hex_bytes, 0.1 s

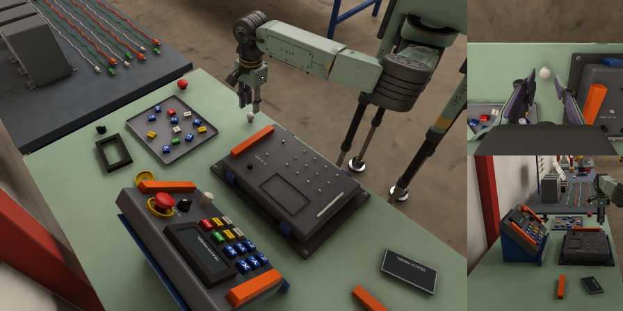R 31 641 730, 0 100 0, 65 0 -76, 35. Base. Camera 716, -3 77 63, 100 3 0

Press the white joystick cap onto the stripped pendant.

7FB80080E800800800B4D800800800
